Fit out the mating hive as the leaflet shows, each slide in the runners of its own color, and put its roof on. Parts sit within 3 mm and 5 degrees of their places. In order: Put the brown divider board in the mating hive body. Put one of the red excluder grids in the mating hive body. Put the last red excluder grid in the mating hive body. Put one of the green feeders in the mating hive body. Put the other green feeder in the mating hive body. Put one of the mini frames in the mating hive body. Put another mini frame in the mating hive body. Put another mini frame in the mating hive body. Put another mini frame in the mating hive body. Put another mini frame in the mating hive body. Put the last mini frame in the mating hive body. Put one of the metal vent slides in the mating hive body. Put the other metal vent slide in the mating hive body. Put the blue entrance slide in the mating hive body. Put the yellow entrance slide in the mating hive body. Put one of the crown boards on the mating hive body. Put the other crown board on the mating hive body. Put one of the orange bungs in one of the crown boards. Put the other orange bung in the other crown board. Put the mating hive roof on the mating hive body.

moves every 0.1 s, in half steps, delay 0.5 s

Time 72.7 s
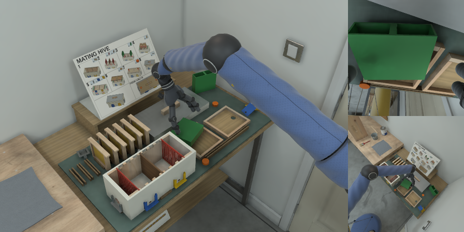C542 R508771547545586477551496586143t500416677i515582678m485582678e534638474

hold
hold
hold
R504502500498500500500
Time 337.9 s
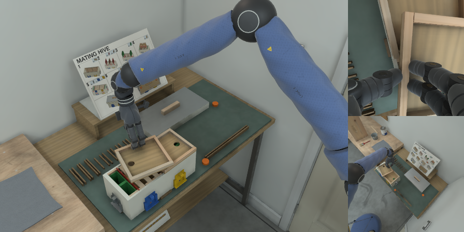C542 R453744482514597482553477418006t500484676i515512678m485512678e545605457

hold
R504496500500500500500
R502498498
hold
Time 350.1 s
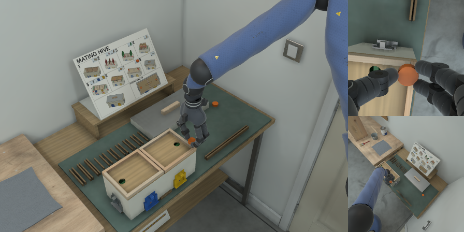C542 R507744489500600500574500432022t500477676i515522678m485522678e600595488

R410500444500492502500e412528473
R410502444498490502500e414528469
R412508445498490502500
R414512445500492502500
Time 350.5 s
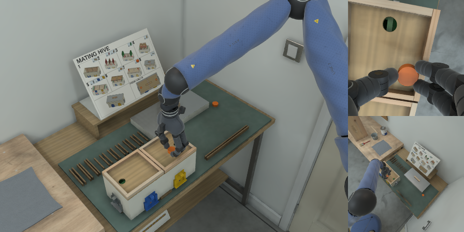C542 R487744476501600500578500437022t500477676i515522678m485522678e582599484

R417514447500492502500
R427514454
R442510464498494504500
R460504474
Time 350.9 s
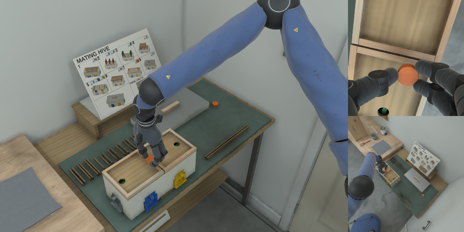C542 R468745464501600500582499442022t500477676i515522678m485522678e564604476

R479500485500498502500
R494498492
R500496496
hold
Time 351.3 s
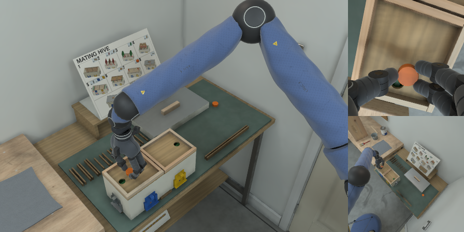C542 R450749454501600500584499446022t500477676i515522678m485522678e549609467

hold
R504498500
R502500500
R502502500
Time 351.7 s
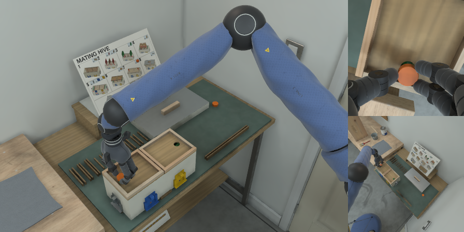C542 R446750451501600500585499448022t500477676i515522678m485522678e546610465

R504504500
R506506500500498498500
R504506502
R502508500
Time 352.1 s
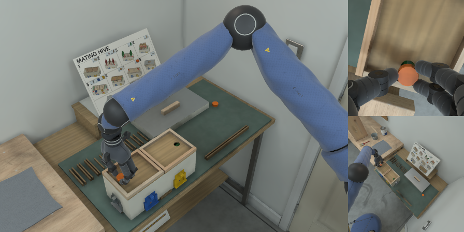C542 R446750451500600500585500448022t500477676i515522678m485522678e546610465

R504508500502500500500
R504506500
R502502500
hold
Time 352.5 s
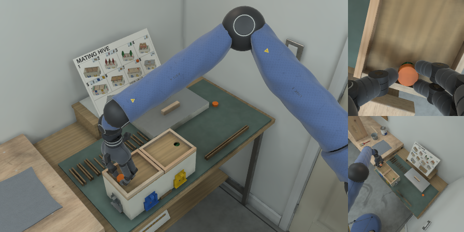C542 R446752451501600500586499448022t500477676i515522678m485522678e545611465

R504498500
hold
hold
Rt500503499i500497499m500497499
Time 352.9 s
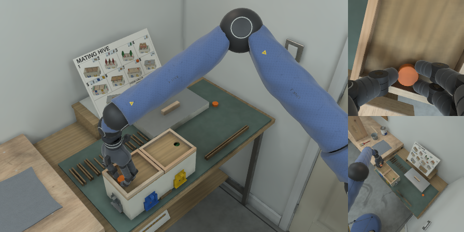C542 R446754451502600501586499448022t500477676i515522678m485522678e544612464

Rt500499500i500499500m500499500
Rt500498500i500502500m500502500
Rt500497500i500503500m500503500
Rt500496500i500504500m500504500
Rt500494500i500505500m500506500
Rt500494501i500505500m500506501
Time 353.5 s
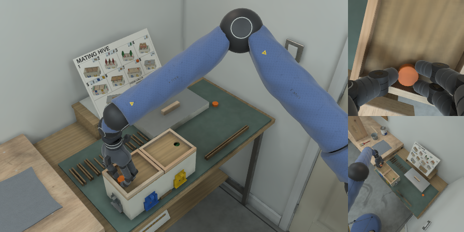C542 R446754452501600501586499448023t500477676i515522678m485522678e544612465

Rt500494501i500505500m500506501
Ri500503500
Rt500496501i500500499m500504501
R502492498i500499500m500504500
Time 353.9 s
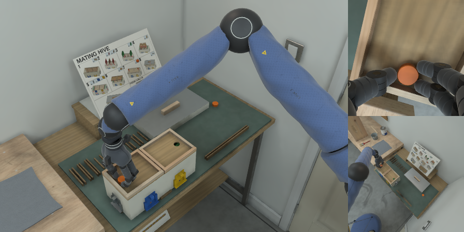C542 R446755452502600501586499448030t500474676i515526678m485525678e544612465

R502482498m500503500
R504464500t500501500m500499500
R506444502500502500500i500499500m500497500
R519446521500506500500t500502499
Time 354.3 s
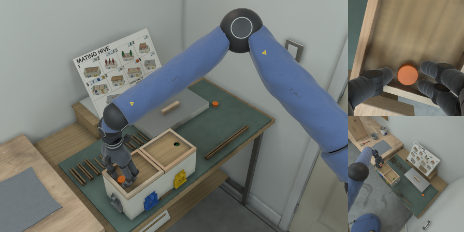C542 R446754452502600501586499448038t500469677i515530678m485529678e544612464

R541466554500514500500
R559484580500520500500e547500549
R566492590500522500500e551504553
R568492590500524500500e551506551
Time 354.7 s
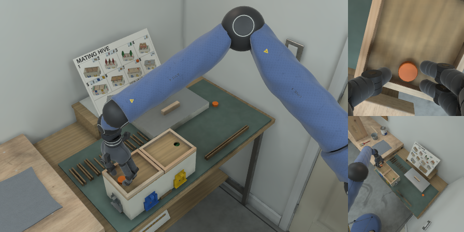C542 R446748452502600501585499448039t500468677i515529678m485531678e547608464

R568492588500524498500
R568492590500522500500
R568494590502522500500
R568496590502524498500
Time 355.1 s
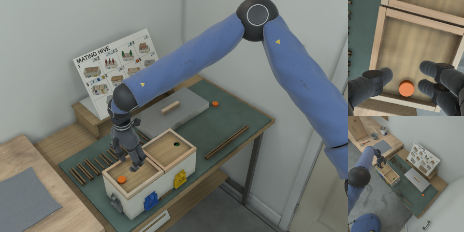C542 R458744469501600500577499436037t500469676i515529678m485529678e559606474

R568496590502524498500
R568496590502522500500
R568496590502522500500e544502525
R566496590502524500500e537504522
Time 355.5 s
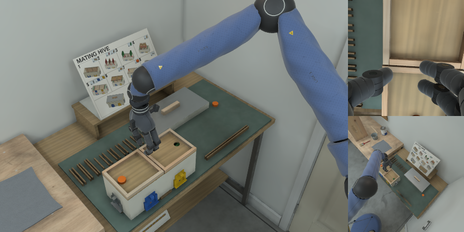C542 R472743489501600499565499424037t500469676i515529678m485529678e573606485

R566500588502522500500e535508522
R566506588500522500500
R566512588500522500500
R566520586502522500500
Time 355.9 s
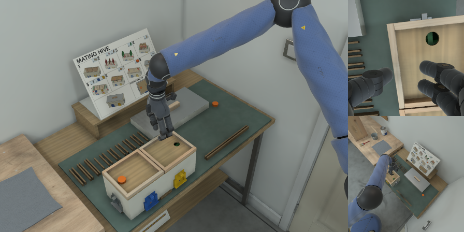C542 R484743506501600499552499415037t500469676i515529678m485529678e585606492

R563528584502522500500
R563532582502522500500
R563534582502522500500
R563534582502522500500
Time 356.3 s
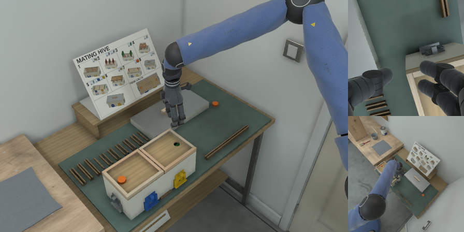C542 R497745526500600499537499407037t500469676i515529678m485529678e596607497

R563536582502520500500
R561536584502520500500
R561534582502522500500
R563534582502522500500
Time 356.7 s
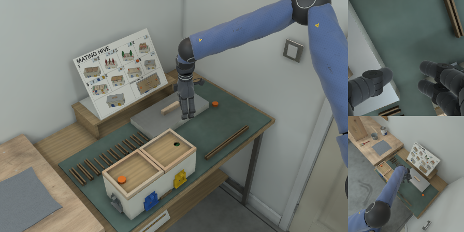C542 R510752544500600499521499402037t500469676i515529678m485529678e603612503

R563534582502522500500
R561536582502520500500
R561536582502520500500
R561536582502522500500
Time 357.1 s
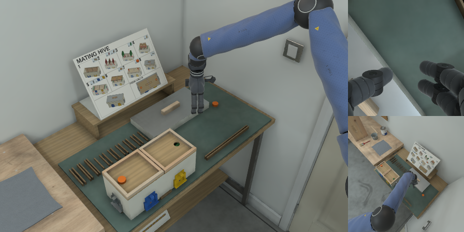C542 R522761563500600499506499400037t500469676i515529678m485529678e607618508

R561536580502522500500
R559538578502520500500
R555538573502518500500
R539530552502514500500
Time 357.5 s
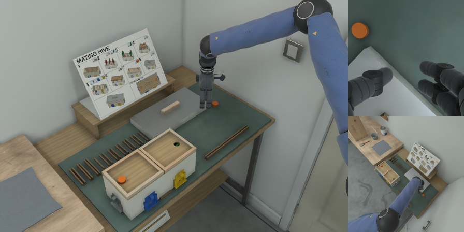C542 R535769581500600499490499401037t500469676i515529678m485529678e610626513

R517510523
R504498500
hold
R500496496502500500500
